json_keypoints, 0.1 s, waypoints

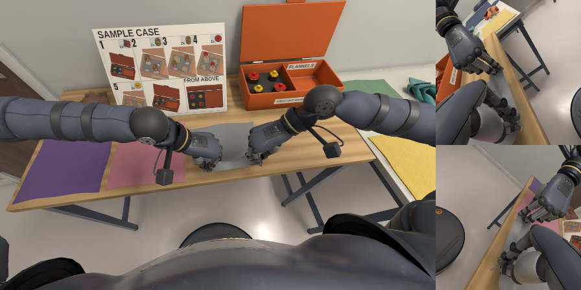R 333 -162 922, 0 0 -100, -5 100 0, 0, tips 14 40 125, 24 48 125, 8 51 126, -10 43 56, -22 42 51. L 331 -12 921, 0 0 -100, -5 100 0, 0, tips 13 -37 125, 25 -45 124, 6 -49 126, -10 -43 56, -22 -41 51. Base. Head -8 58. Camera 118 -10 1376, 52 -7 -85, -14 -99 0
{"right": {"points": [332.8, -162.4, 1041.9, 333.3, -172.1, 921.9, 332.3, -152.1, 922.0], "thumb": [14.1, 39.6, 125.3], "index": [24.0, 47.9, 125.0], "middle": [8.4, 51.5, 125.8], "ring": [-10.0, 43.1, 55.8], "little": [-21.8, 41.7, 50.7]}, "left": {"points": [330.9, -12.7, 1041.5, 330.2, -2.4, 921.5, 331.2, -22.3, 921.5], "thumb": [13.2, -37.1, 124.8], "index": [25.0, -44.9, 123.9], "middle": [6.5, -49.1, 126.2], "ring": [-10.0, -43.3, 55.8], "little": [-21.8, -41.4, 50.9]}, "base": [0.0, 0.0, 0.000], "head": [-0.139, 1.013]}

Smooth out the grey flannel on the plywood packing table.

{"right": {"points": [342.3, -162.0, 1050.9, 342.8, -171.8, 930.9, 341.8, -151.8, 931.0], "thumb": [19.0, 72.1, 110.0], "index": [19.2, 33.5, 118.5], "middle": [4.5, 37.1, 117.6], "ring": [-10.1, 43.3, 55.7], "little": [-21.4, 41.7, 50.7]}, "left": {"points": [339.5, -11.3, 1050.8, 339.3, -2.0, 930.7, 340.3, -22.0, 930.9], "thumb": [18.1, -68.2, 110.5], "index": [18.4, -33.9, 118.9], "middle": [3.8, -33.6, 116.3], "ring": [-10.2, -43.5, 55.6], "little": [-21.3, -41.4, 50.9]}, "base": [0.0, 0.0, 0.001], "head": [-0.139, 1.002]}
